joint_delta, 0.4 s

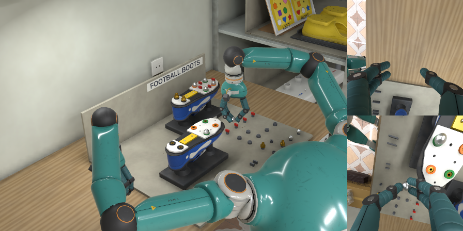R joints 137 54 -70 98 -66 103 -137, 464 -63 184, -1 -1 -100, 82 57 -1, 9, tips 0 -13 145, 12 12 147, -12 14 147. L joints 141 122 -83 114 -68 112 49, 349 458 177, 0 -1 -100, 91 41 0, 62, tips 0 40 145, 12 -39 146, -12 -39 147. Torso joints 333. Base. Camera -741 850 1076, 76 -42 -50, -51 -86 -5

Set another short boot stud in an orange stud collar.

R547327477258462519344491t500510496i500492497m500491497 L500500499500500499500501t500500500i500500500m500500500 B500500500
